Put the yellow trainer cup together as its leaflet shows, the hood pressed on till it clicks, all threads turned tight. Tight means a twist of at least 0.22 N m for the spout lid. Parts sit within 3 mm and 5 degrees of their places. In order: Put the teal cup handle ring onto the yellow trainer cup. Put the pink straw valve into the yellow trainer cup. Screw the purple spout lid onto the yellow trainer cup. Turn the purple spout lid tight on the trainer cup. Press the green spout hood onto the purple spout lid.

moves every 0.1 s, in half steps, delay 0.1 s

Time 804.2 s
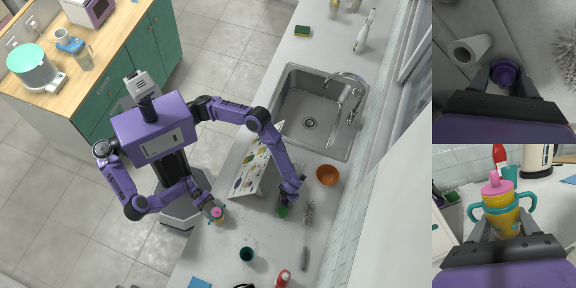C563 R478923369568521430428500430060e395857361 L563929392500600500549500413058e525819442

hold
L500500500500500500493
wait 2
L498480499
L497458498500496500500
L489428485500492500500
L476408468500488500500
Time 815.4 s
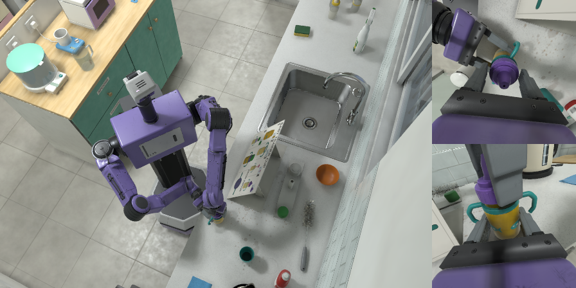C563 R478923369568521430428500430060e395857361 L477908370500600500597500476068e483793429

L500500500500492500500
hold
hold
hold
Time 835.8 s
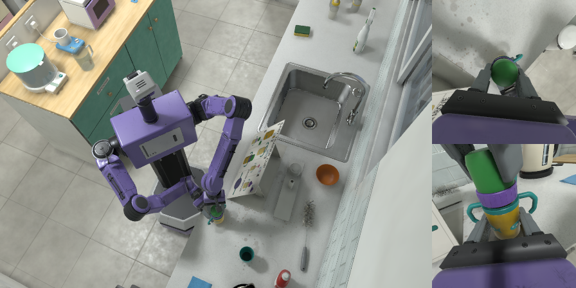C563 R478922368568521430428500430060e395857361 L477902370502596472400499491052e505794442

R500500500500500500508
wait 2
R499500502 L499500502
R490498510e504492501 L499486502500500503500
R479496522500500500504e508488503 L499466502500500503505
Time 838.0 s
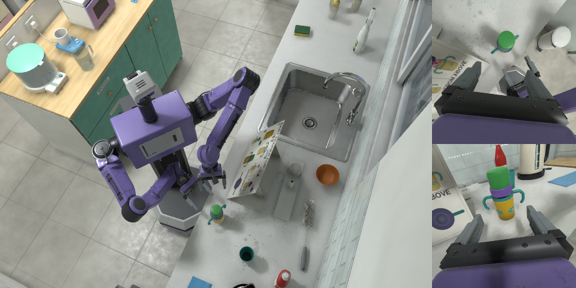C563 R463914384568521430429500430094e393856360 L475879390503594466400499490094e514791472

hold
hold
hold
hold
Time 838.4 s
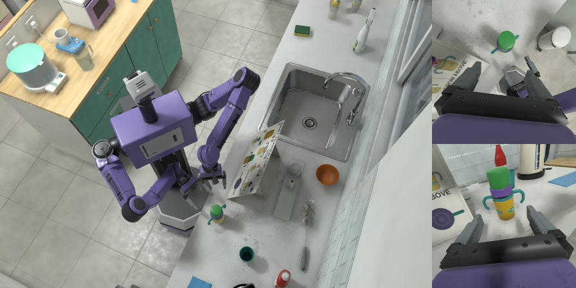C563 R463914384568521430429500430094e393856360 L475879390503594466400499490094e514791472

hold
hold
hold
hold
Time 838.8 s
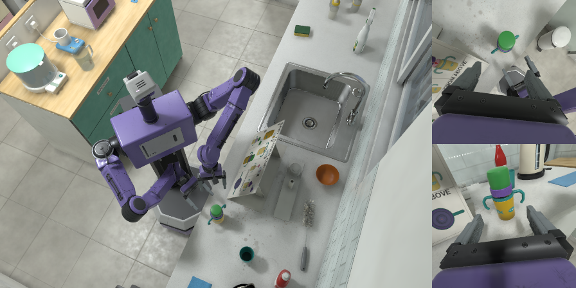C563 R463914384568521430429500430094e393856360 L475879390503594466400499490094e514791472

done
